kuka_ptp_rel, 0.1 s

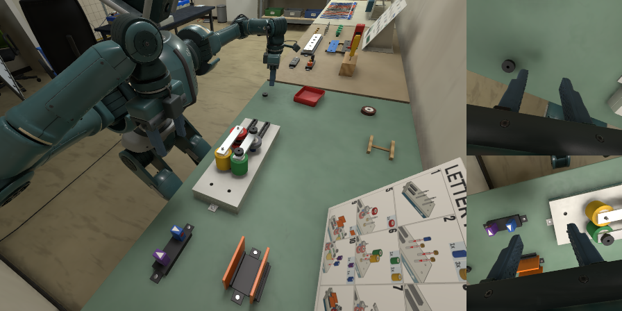R joints 117 68 -77 127 -57 112 -114, 289 -265 242, 0 1 -100, -1 100 1, 62. L joints 101 85 -87 126 -81 101 54, 329 356 120, 1 0 -100, 22 -98 0, 44. Torso joints 285. Base. Camera 587 -521 542, -34 63 -70, 90 44 -5

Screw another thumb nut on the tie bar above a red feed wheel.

L: PTP_REL {A1 -0.76, A2 1.34, A3 0.00, A4 0.48, A5 -0.55, A6 -0.48, A7 6.23}
